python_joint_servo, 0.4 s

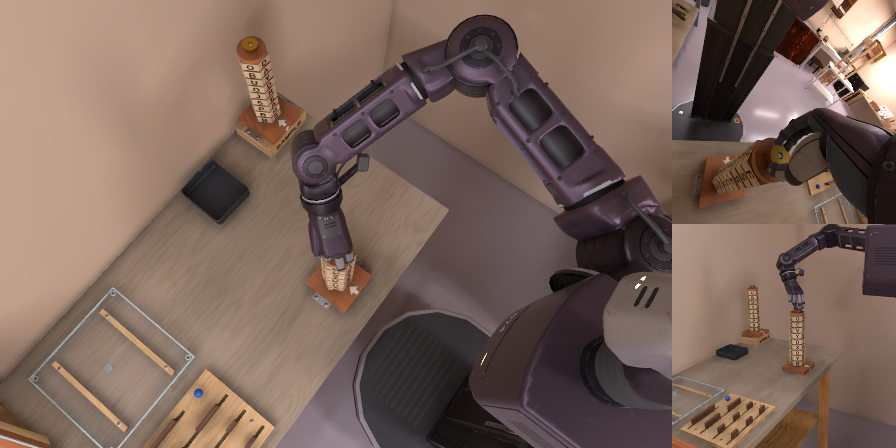R joints 101 23 -118 94 139 -63 -94, 399 -2 273, 1 0 -100, -80 60 -1, 22, tips 12 21 104, 21 55 105, 5 57 105, -8 34 51, -17 33 46. Torso joints 762. Base. Camera 263 178 1083, 20 -25 -95, -79 -61 0
arm.servo_j([1.755, 0.398, -2.053, 1.643, 2.430, -1.100, -1.645])
arm.gripper.move(0.022)
arm.move_thumb(0.012, 0.021, 0.104)
arm.move_index(0.021, 0.055, 0.105)
arm.move_middle(0.005, 0.057, 0.105)
arm.move_ring(-0.008, 0.034, 0.051)
arm.move_little(-0.017, 0.033, 0.046)
torso.move(0.762)
base.move(0.000, 0.000, 0.000)

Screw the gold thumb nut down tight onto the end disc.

arm.servo_j([1.945, 0.530, -2.293, 1.998, 2.189, -0.394, -0.742])
arm.gripper.move(0.006)
arm.move_thumb(0.015, 0.044, 0.097)
arm.move_index(0.019, 0.045, 0.102)
arm.move_middle(0.005, 0.044, 0.100)
arm.move_ring(-0.008, 0.035, 0.048)
arm.move_little(-0.018, 0.034, 0.043)
